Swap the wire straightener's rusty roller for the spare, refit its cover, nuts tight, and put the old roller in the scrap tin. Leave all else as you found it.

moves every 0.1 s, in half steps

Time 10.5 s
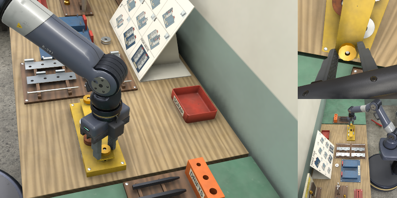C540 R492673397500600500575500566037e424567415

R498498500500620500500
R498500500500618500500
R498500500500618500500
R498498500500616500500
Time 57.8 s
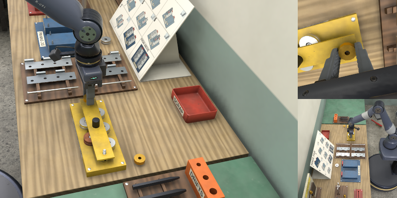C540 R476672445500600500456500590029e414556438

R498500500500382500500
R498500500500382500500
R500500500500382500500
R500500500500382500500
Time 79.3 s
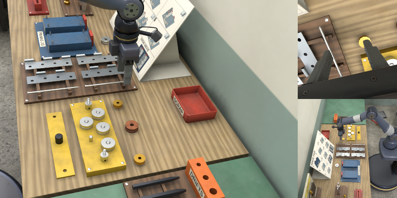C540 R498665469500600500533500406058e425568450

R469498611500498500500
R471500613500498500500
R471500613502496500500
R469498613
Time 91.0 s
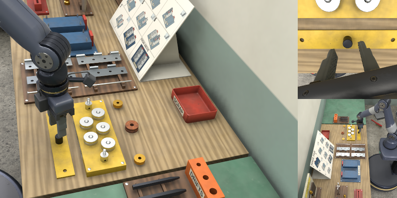C540 R460673413500600500558500418040e405551424

hold
R500500500
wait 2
R500520500500498500500
R498542500
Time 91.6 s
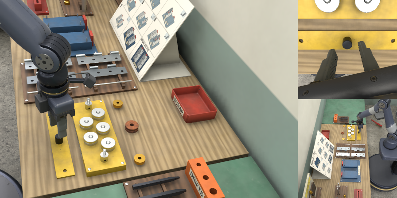C540 R460675413500600500558500419040e406552424

R498546500
R498540500500500500460
R498524500
hold
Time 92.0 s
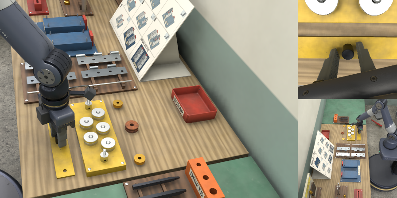C540 R460683413500600500558500419029e412556423

hold
hold
hold
hold
hold
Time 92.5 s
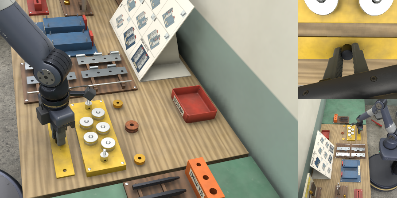C540 R460683413500600500558500419019e412556423

R500472498
R504442499
R521418506
R543412515
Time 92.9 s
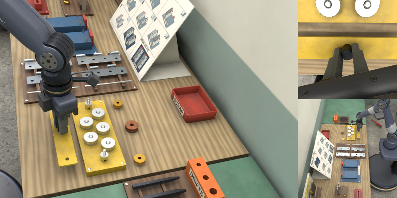C540 R464670414500600500558500419019e406552424

R576442525
R595480530
R584504528
R560510520
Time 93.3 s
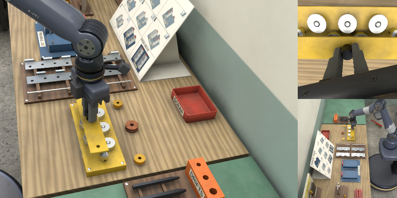C540 R481667420499600500559500419019e413556427

R530506509
hold
R498496500
hold
hold
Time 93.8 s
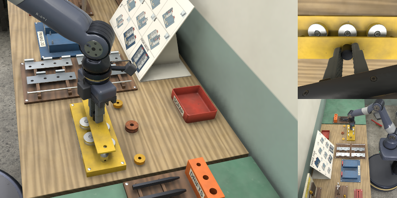C540 R484667421500600500559500419019e416558427

hold
hold
R496496499
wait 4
R498500498
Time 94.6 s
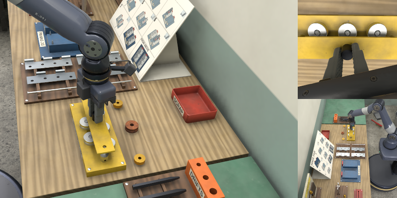C540 R484667421500600500559500419019e416558427

R498502498
R498506500
R500506500
R498506500
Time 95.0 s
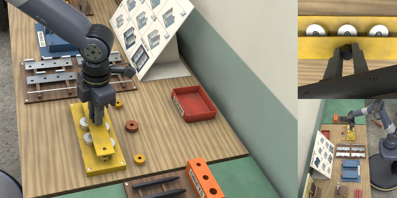C540 R484670421500600500559500419019e417559427

R498506498
R498508500
R500508500
R498508500
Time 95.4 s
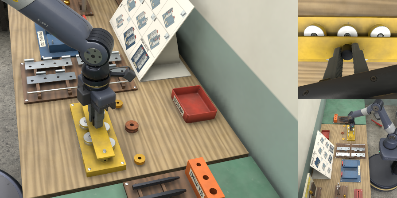C540 R484672421500600500558500419019e418560427

R498506498
R498504498
R498500500
hold
hold
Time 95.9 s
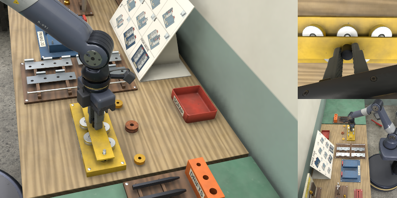C540 R484673421500600500559500419019e419560427

R498502500500502500517
hold
hold
hold
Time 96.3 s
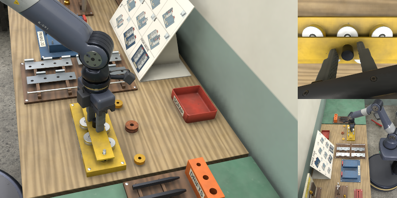C540 R484674421500600500558500418036e419561427

R500496500500500500510
R500480502500502500500
R501460508500506500500
R513458536500510500500
